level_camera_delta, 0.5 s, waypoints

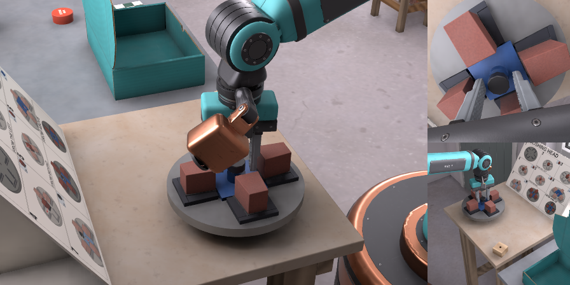R 43 640 836, -1 100 0, 100 1 9, 41. Camera 725, 1 58 81, 100 -1 0

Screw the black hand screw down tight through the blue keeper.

R500500500500474499460
